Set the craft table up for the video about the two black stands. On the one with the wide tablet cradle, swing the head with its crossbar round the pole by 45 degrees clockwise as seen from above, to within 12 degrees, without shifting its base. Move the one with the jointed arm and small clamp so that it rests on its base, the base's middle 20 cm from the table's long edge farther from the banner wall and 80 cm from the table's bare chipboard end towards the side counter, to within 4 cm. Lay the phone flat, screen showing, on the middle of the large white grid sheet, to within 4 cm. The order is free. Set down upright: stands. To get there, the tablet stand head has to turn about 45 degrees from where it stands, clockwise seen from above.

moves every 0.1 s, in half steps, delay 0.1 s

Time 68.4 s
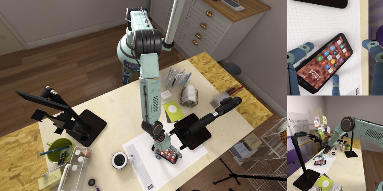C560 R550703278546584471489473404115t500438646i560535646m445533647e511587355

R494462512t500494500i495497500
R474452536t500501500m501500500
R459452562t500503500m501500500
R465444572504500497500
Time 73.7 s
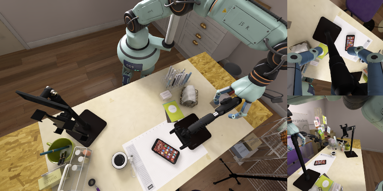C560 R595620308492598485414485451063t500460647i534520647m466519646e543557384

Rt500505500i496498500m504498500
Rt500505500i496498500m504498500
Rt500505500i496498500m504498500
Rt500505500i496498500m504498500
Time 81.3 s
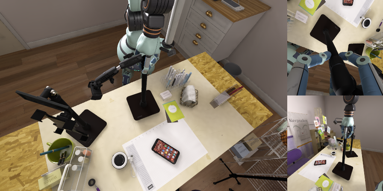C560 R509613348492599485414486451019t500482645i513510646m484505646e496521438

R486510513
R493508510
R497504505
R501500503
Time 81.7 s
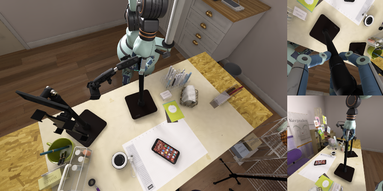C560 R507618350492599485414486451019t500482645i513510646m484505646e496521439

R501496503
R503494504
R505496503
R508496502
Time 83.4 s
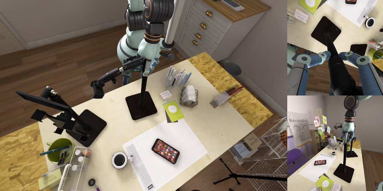C560 R512620350492598485414485451022t500479646i514511646m482505646e496522437

Rt500483500i518509500m485512500
Rt500467499i526514500m474519499
Rt500469500i528515500m473518500
Rt500483500i519510500m482512500
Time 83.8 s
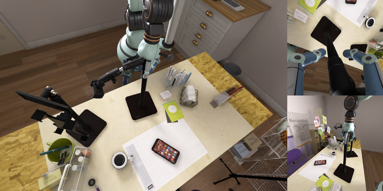C560 R511620350492598485414485451067t500455646i533520647m465519646e496522437

hold
Rm498502500
hold
R500496500i501500500
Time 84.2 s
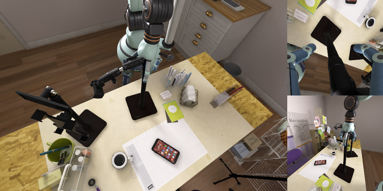C560 R511620350491598485414485451094t500445646i547528647m453527647e496522437

R502476501
R503450504
R502426505
R503410508
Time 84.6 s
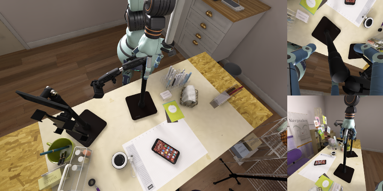C560 R512610351492598485414485451094t500445646i547527647m453527647e495521441

R500406513
R497410523
R490428549
R486450571
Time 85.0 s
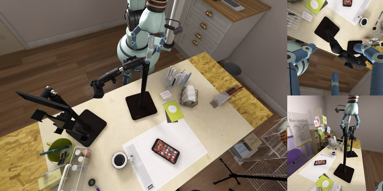C560 R511591357492598484414485451094t500445646i547528647m453527647e492522451

R487470565
R490482546
R493494521
hold
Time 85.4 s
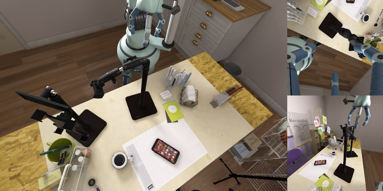C560 R509587368492598484414485451094t500445646i547528647m453527647e489523461

hold
hold
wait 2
R501500498
hold
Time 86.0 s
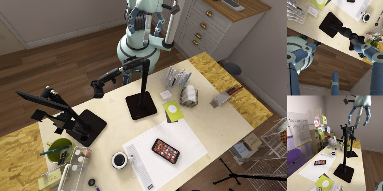C560 R509587368491598485414485451094t500445646i547528647m453527647e489523461

hold
hold
hold
hold
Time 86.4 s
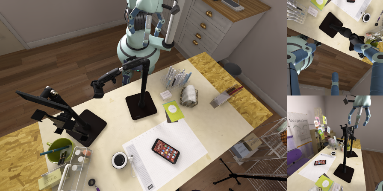C560 R509587368491598485414485451094t500445646i547528647m453527647e489523461

hold
hold
hold
hold
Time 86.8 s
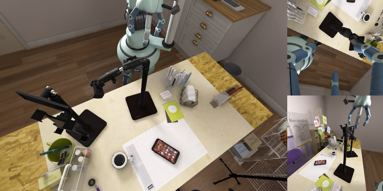C560 R509587368491598485414485451094t500445646i547528647m453527647e489523461

hold
hold
hold
hold
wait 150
done
